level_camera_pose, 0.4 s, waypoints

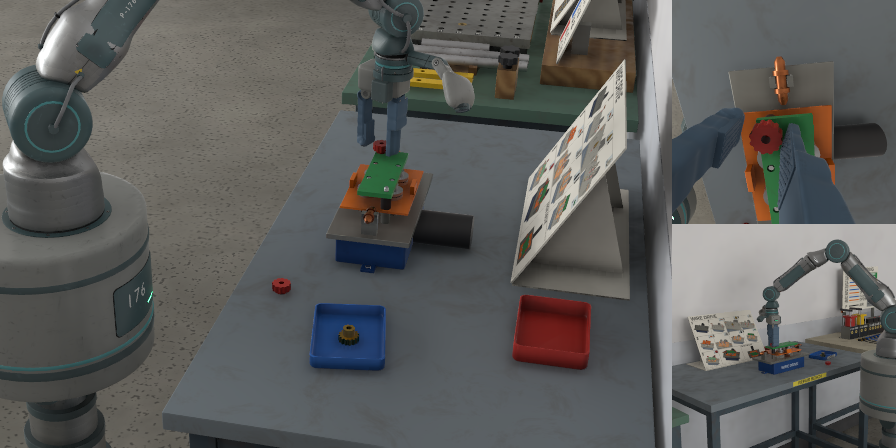R 111 796 1826, 0 100 0, 82 0 -57, 40. Base. Camera 941, 1 46 89, 100 -2 0
R528699707500600500582500443040 B500500500

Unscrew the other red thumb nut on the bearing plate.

R526699706500600500560500420000
